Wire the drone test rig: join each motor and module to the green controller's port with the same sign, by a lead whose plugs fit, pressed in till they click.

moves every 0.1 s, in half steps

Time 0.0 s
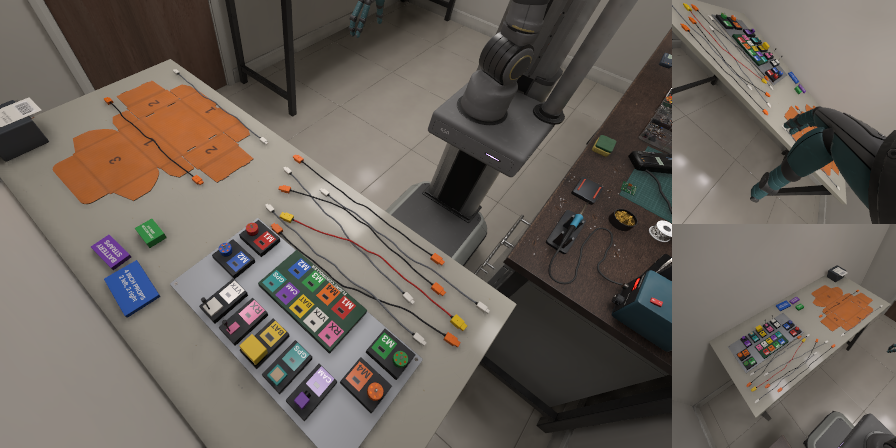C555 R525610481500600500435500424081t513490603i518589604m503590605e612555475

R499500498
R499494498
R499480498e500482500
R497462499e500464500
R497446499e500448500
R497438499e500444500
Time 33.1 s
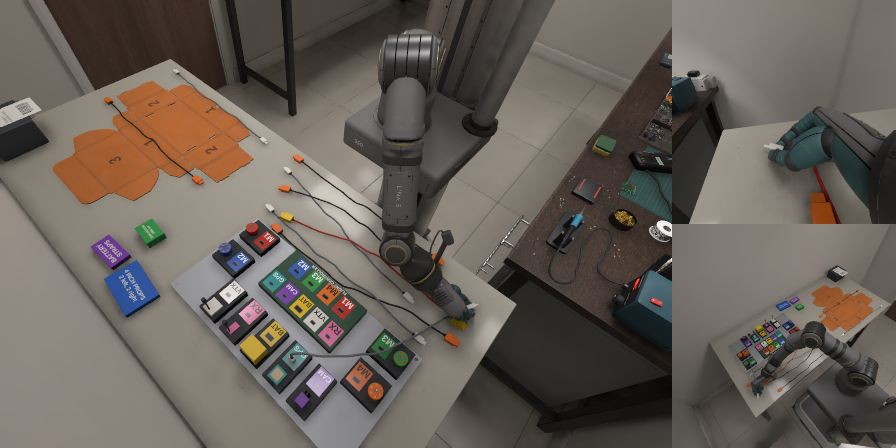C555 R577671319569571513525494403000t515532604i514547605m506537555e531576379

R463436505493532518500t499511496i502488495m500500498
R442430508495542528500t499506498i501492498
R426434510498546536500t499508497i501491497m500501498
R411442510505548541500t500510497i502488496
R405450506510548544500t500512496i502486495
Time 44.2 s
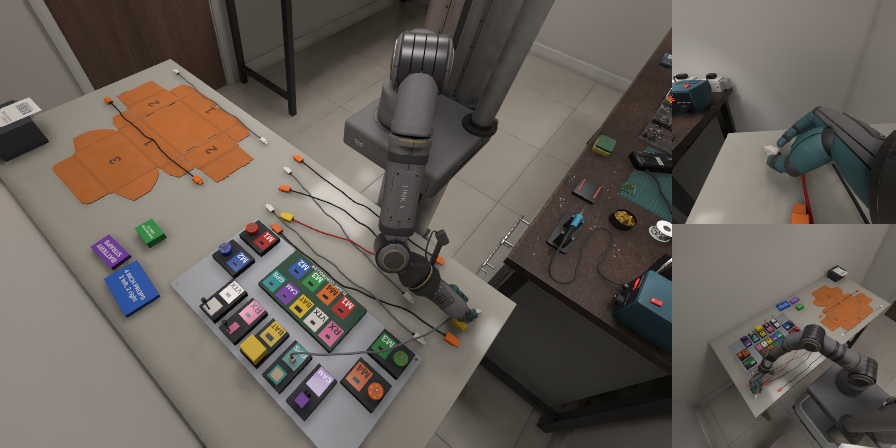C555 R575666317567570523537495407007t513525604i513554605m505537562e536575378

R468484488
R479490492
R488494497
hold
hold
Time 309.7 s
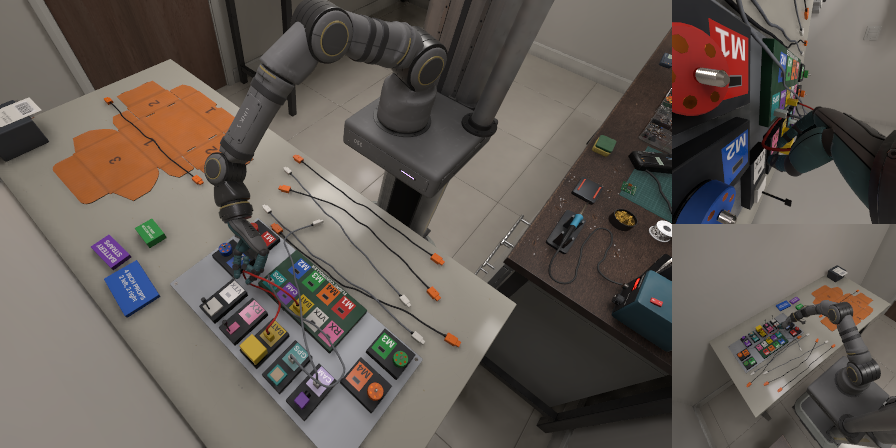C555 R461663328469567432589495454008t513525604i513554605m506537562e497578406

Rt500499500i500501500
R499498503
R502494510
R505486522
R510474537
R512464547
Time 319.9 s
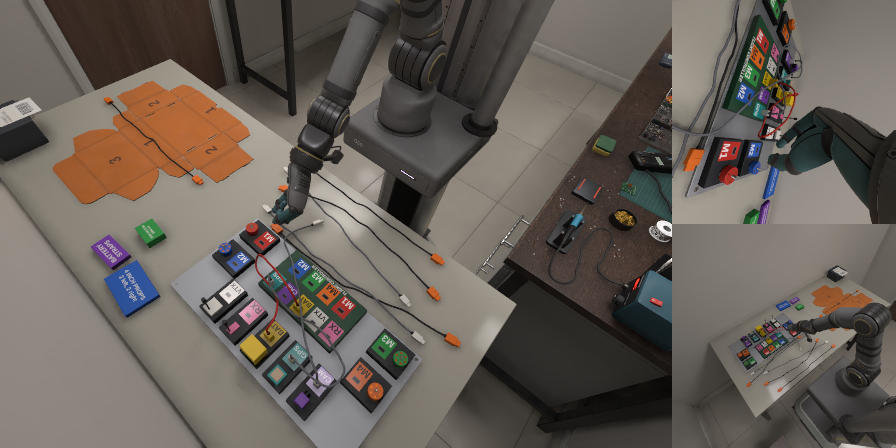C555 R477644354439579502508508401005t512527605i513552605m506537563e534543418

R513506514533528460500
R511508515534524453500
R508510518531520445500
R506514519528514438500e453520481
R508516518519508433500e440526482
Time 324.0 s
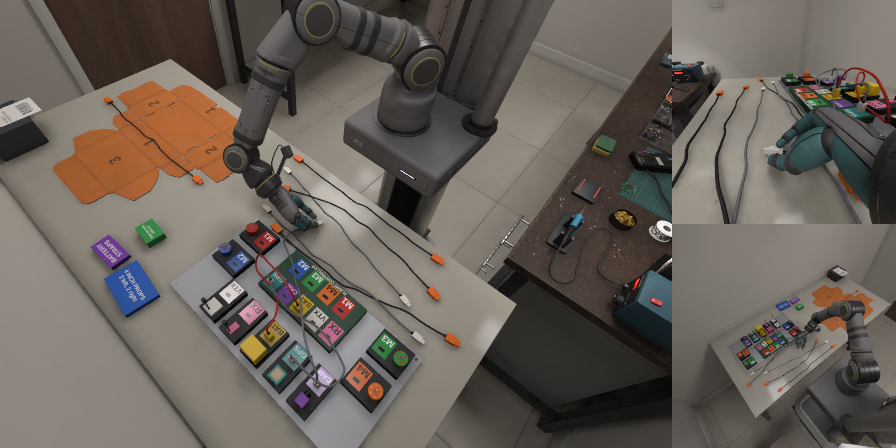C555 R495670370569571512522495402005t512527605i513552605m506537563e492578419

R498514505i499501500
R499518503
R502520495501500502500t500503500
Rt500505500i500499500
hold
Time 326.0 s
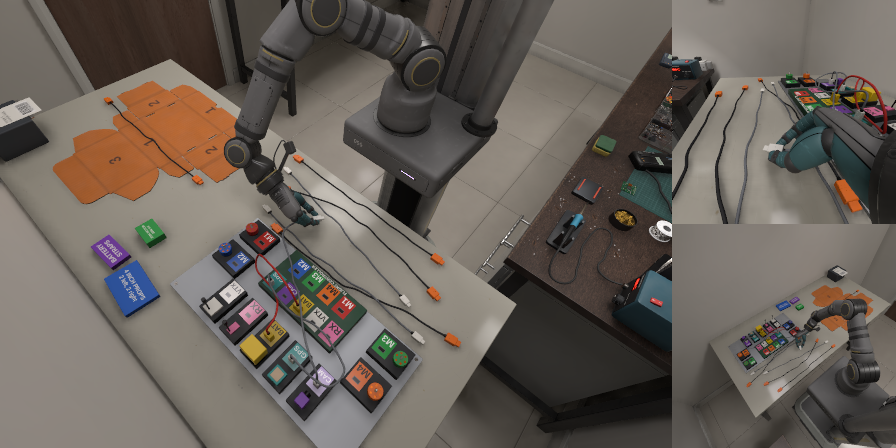C555 R496663368565575513522498402001t514530604i513551605m506537553e496570419

R512350467511504536500t500510496i502489496
R511348454511508545500t500513496i502487496
R508350444507512551500t500515495i502486495
R506358434504514559500t501516494i503484494
R505368426499514564500
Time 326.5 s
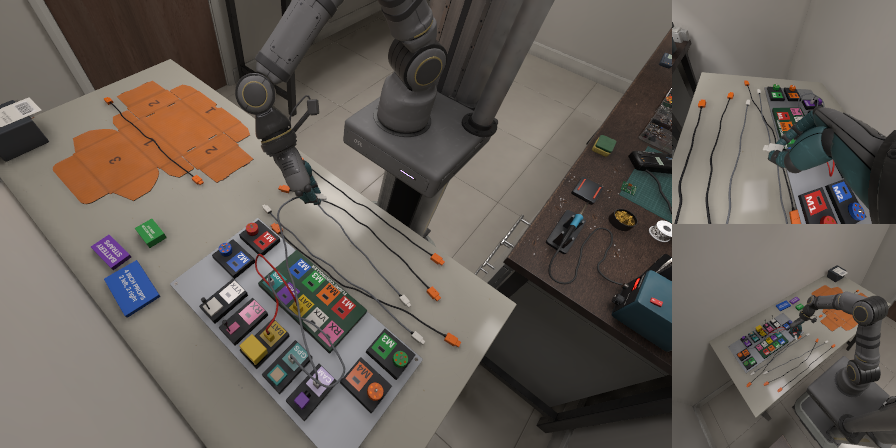C555 R497633359538591515514511402001t515530604i513551605m506538552e521547422

R500384419494516568500
R495398417488516568500
R492414416482514569500t501512495i501486494
R490426417477512569500t501510496i500487495
R487440419470508567500t501509497i500489496
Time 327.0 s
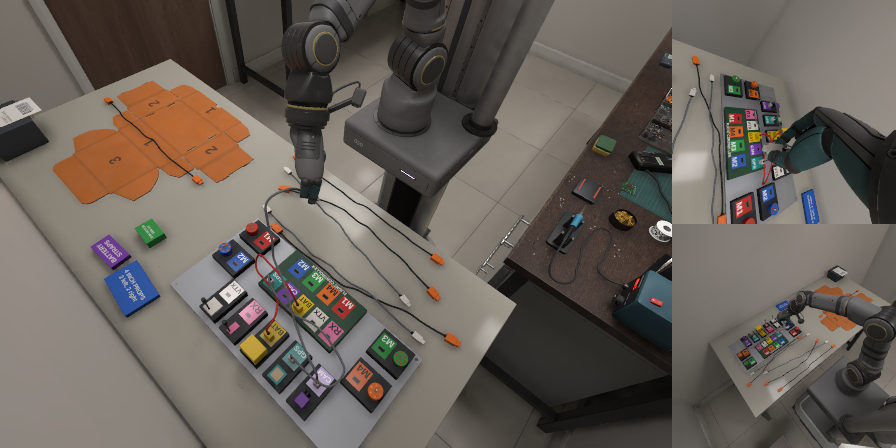C555 R494612341491599506498506400002t515530604i514551605m506538552e539541426

R483452420467504564500t501512496i501488496
R481468425461498561500t501514495i502487495
R479480431459490557500t500515494i502485494
R477496436459480552500t500516494i503484494
R473508442462472547500
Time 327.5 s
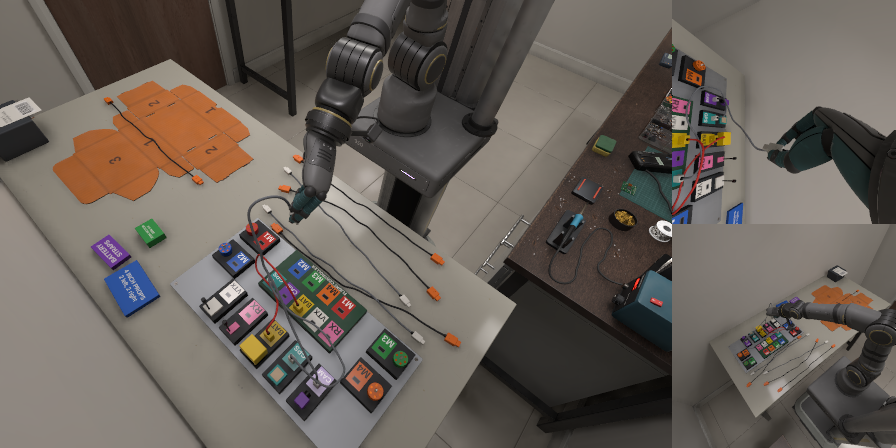C555 R489605325450584480503479402001t516530604i513551605m506538552e542540425

R470520450466464543500e434516478
R471530458472460536500
R474540470480456530500
R479548481490454526500
R483558496498454520500t500512496i502486495
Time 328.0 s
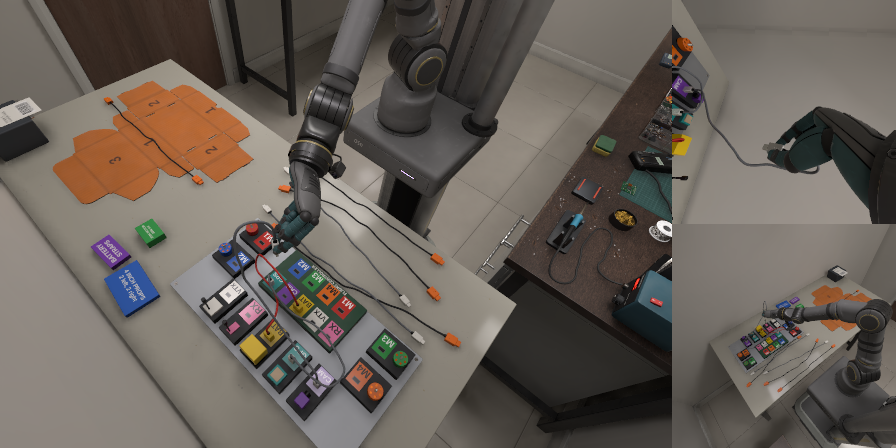C555 R483611316440563451537467413001t516531604i514551605m506538552e527545421

R488564507505456517500t499507498i500491497
R494570522514458513500t499505499i500493498
R502576530521458513500m500500501
R506588539528458510500e458526499
R512604543532458508500
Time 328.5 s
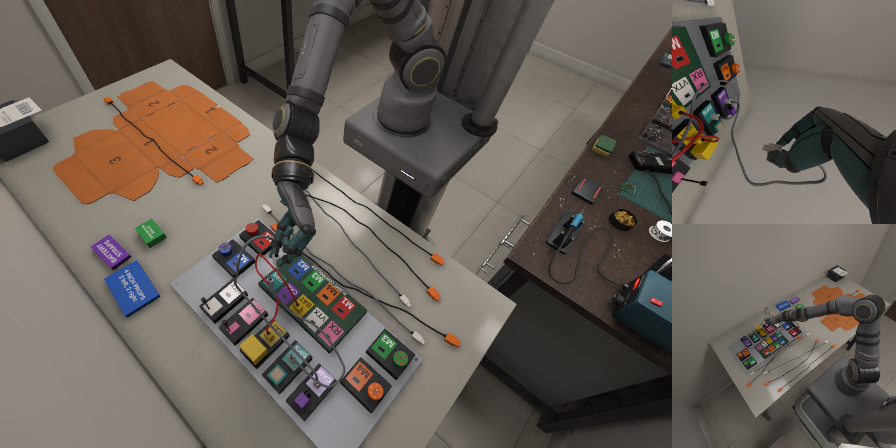C555 R483626319451563439565480427003t516529604i513551605m506538553e513551422

R511622541530466504500t500509497i502491497
R510634533525474502500t500511496i502490496
R503632516517486499500t500512496i502488496
R493620499t500513495i502486495
R490594487t500515494i502485494
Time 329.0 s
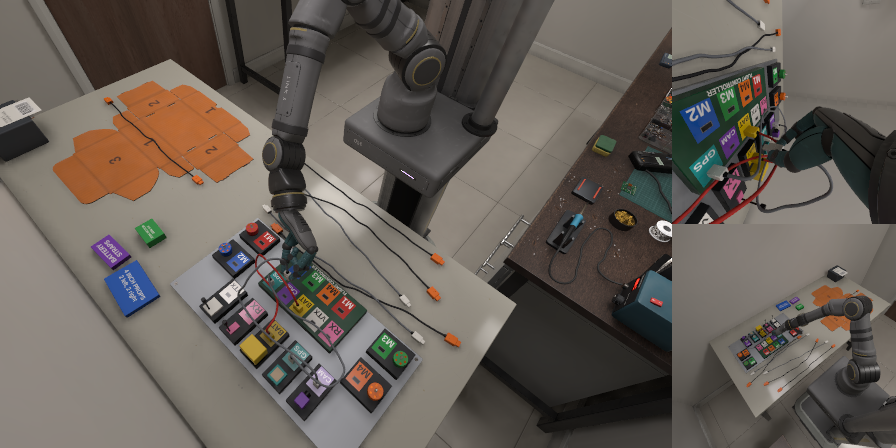C555 R484652324461572443577492437002t516530604i513551605m506538553e503562417

R488566483502498499500i503484494
R490538487
R492520492t500509497i502489496
Rt499505499i500493498
hold
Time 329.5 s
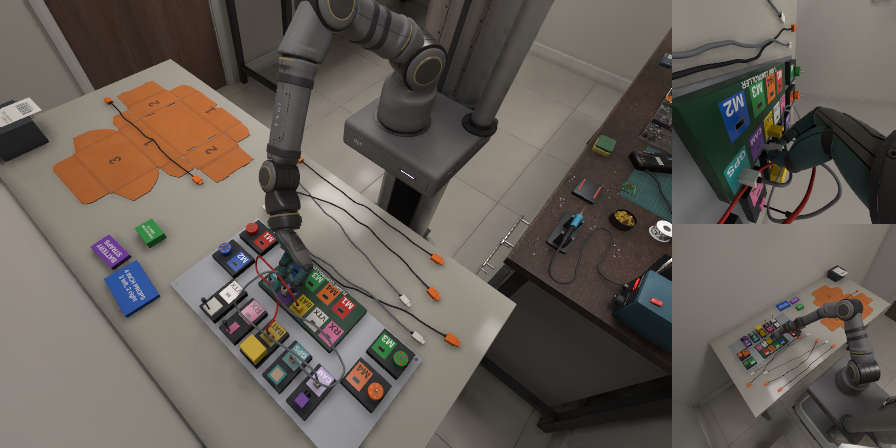C555 R483662322461572443578492438002t516530604i513551605m506538553e498570413

Rt499506498
hold
hold
hold
R500500500507502501500
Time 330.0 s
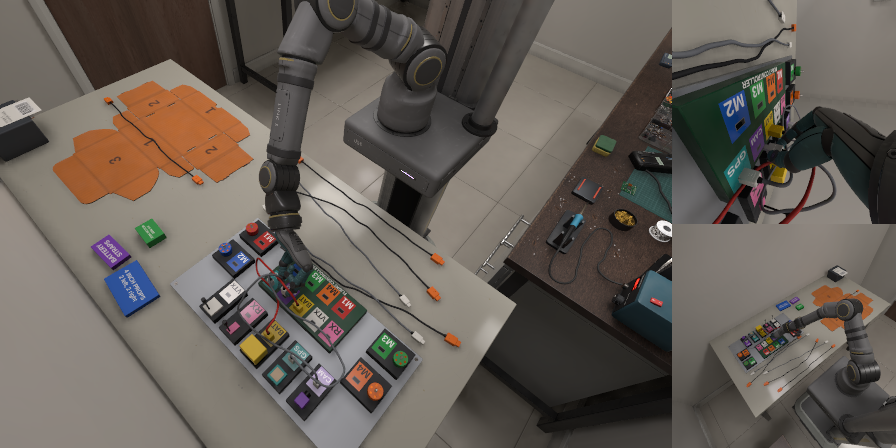C555 R483662322461572443578492438002t516530604i513551605m506538553e498570413

R499500498512504502500
R498500496517504504500
R498502496517504504500
hold
R500504500
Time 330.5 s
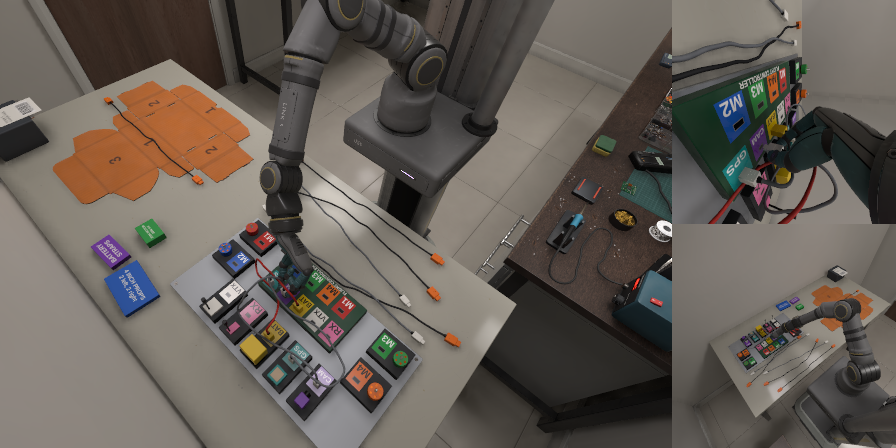C555 R482662322459577451576500435002t516530604i513551605m506538553e501568409

R498506501
R498508501499502498500
R497508499497504497500
R498508501496504495500
R498506501497504497500
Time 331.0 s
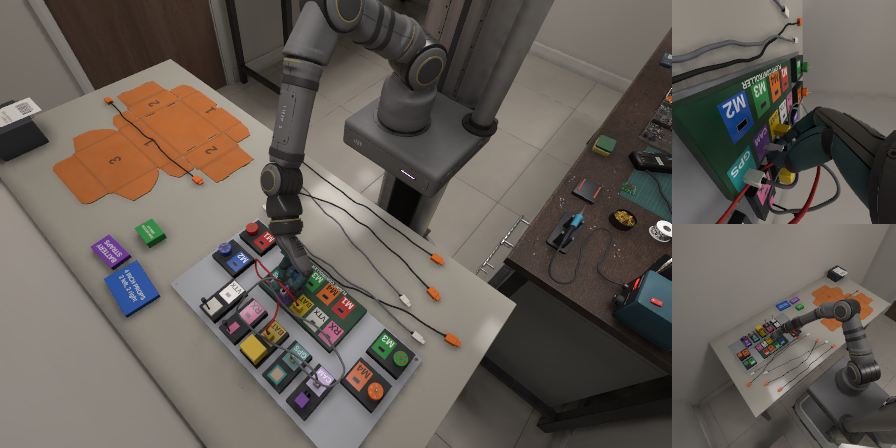C555 R482663322459577451575498434002t515530604i513551605m506538553e500569410

R498504501t499508497i501491497
Rt500510497i502489496
Rt501511496i502488495
Rt501513496i502486495
Rt502515494i503485494
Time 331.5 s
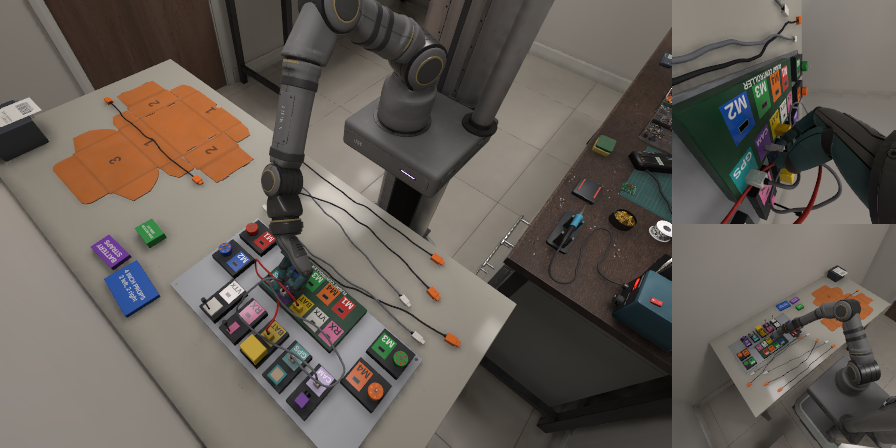C555 R482664322459577451574498433002t514530604i513550605m506538553e500569410

Rt502516494
Ri503484494
R498504501497500499500t502520491i503479490
R497510503490500498500t503522490i504477489e477520518
R495512504485502496500e470528526
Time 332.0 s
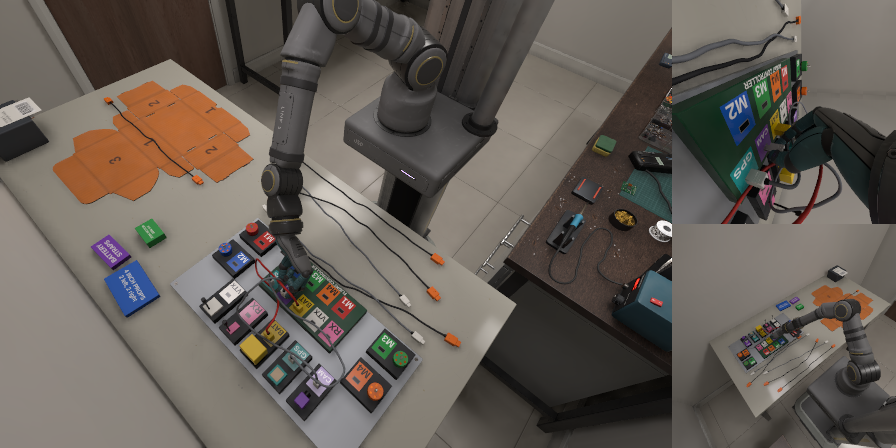C555 R482664322459576450574496433001t515531604i514550605m506538553e499570411

R493512505485504491500e470530526
R493512503487504490500e479524516
R493510503492502491500e485520511
R493512503495502493500e491514504
Re494510502
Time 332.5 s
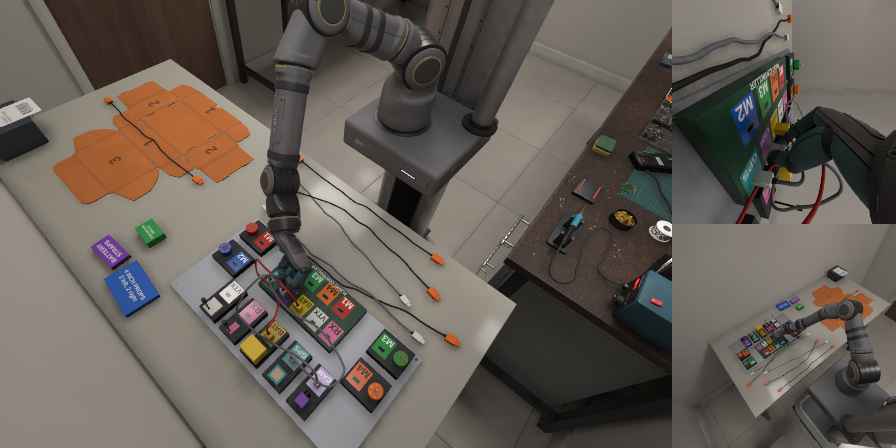C555 R482665322462573444573486433000t514532603i513551605m506538553e495574415

R496510500503500501500
R497510499507500506500
R498510496508500508500
hold
R496512500503500501500
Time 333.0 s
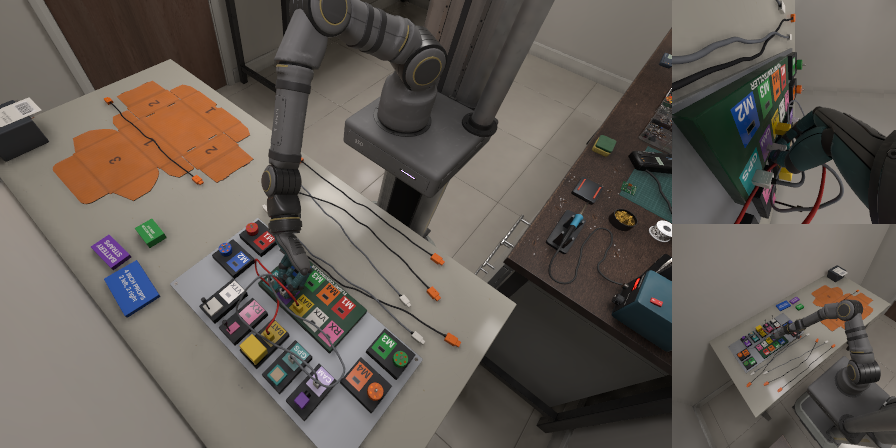C555 R482665322460574445573489433000t514532603i513551605m506538553e495573414

R494512502498500494500
hold
Rt505520491
hold
R497510499503502503500
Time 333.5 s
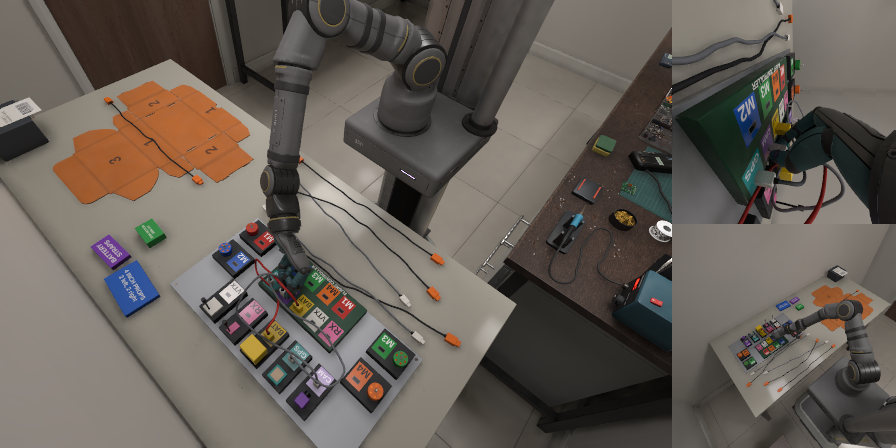C555 R482665322462573444573487433000t514532603i513551605m506538553e495574414

hold
R497510497503500503500
hold
R497510499503500501500
hold
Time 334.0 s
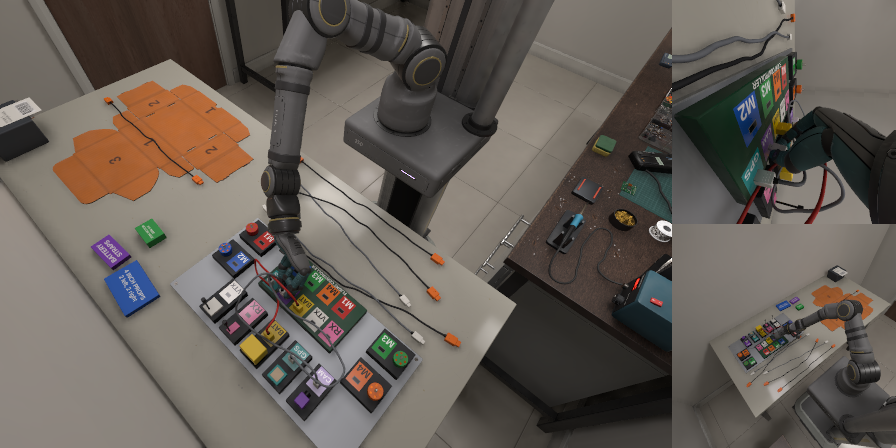C555 R482665322461573445573489433000t514532603i513551605m506538553e495574414

hold
hold
R496510500503488507500
R494510501506480513500
R496512500507480512500
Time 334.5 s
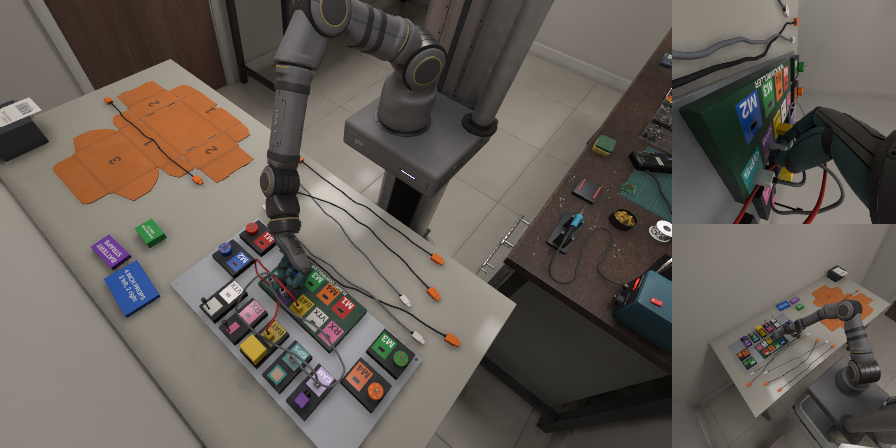C555 R482665322461573444577492436000t515532603i513551605m506538553e496573413

R496514500507488510500
R497514499507496506500
hold
R496512500503500501500
R496512502499500498500
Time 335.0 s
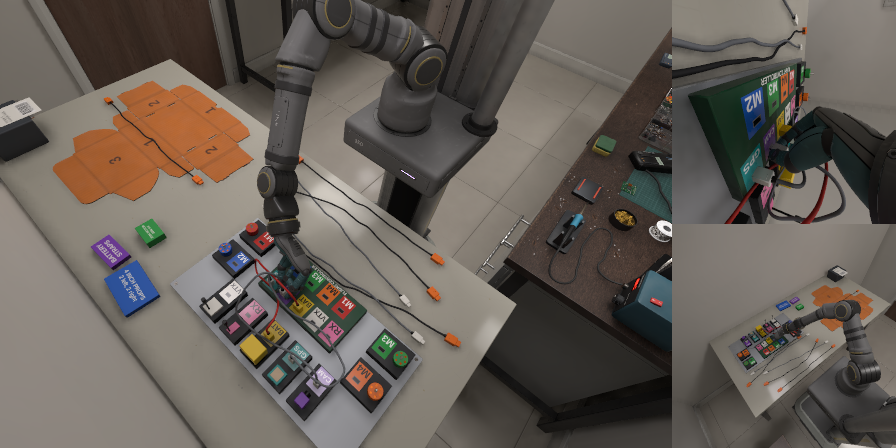C555 R482666322461573444580497440000t515532603i513551605m506538553e497573411

hold
R496512502502500499500
R496512500
hold
hold
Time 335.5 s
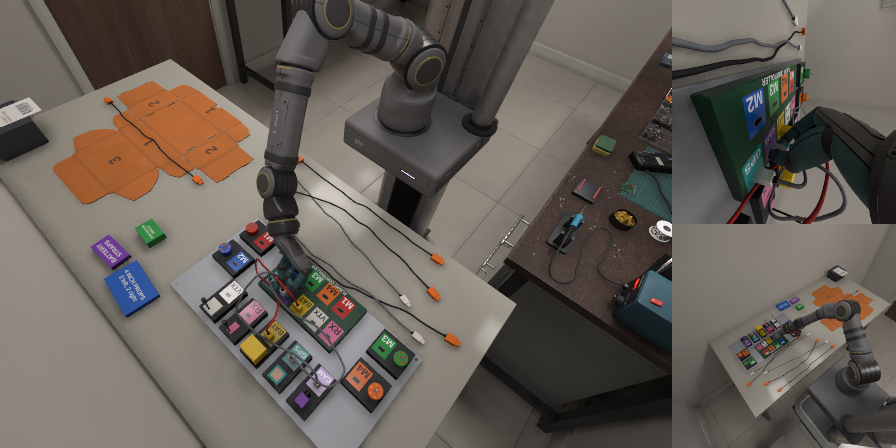C555 R482666322461573443580496440000t515532603i513551605m506538553e497573411

hold
R496510500504502505500t505528486i507470483
R497510499507502510500t505529484i508468481
R497512499507502510500t505530484
R497514499506502508500
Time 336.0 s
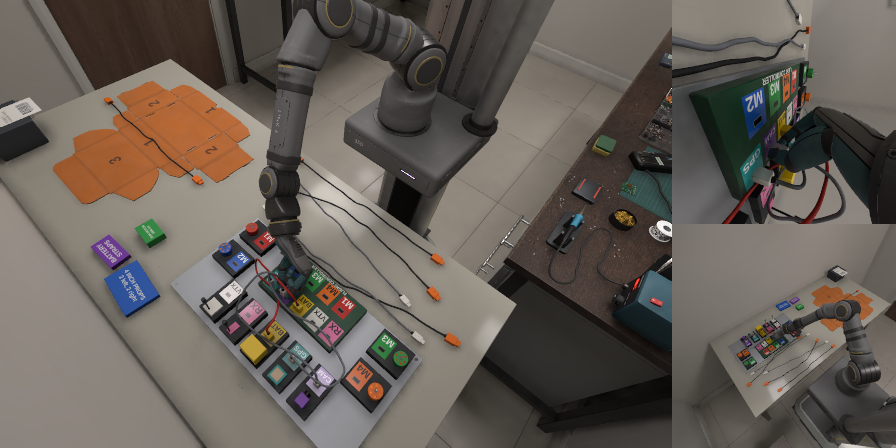C555 R482666322458572445580500440000t517532603i513551605m506538553e497572411

R496516500
R496516500506500504500
R496518500
R494518501503500501500t501530482i507468481
hold
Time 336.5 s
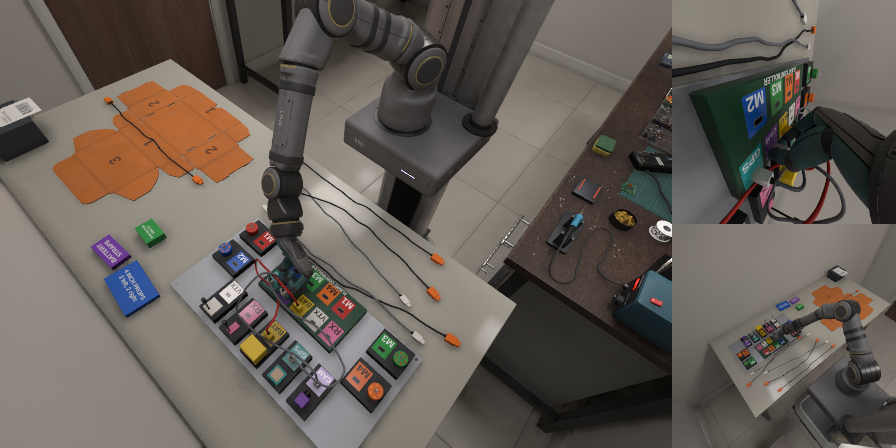C555 R482666322456572446580504440000t516532603i513551605m506538553e498572411

R493518503499502498500
hold
hold
hold
hold
R497512499
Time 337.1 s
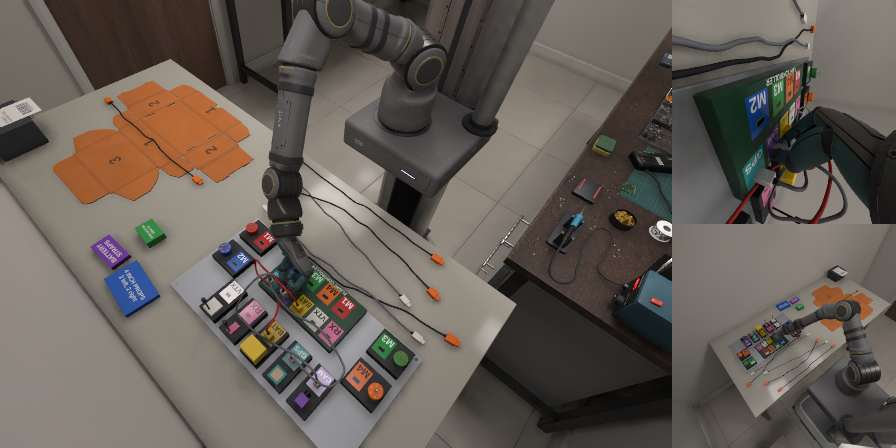C555 R482667322456571445580502439000t514533603i513552605m506538553e497573411

R499508498
R503506497
R505502496t502523488i505474487
Rt501508497i502491497
Rt501500500i500501500
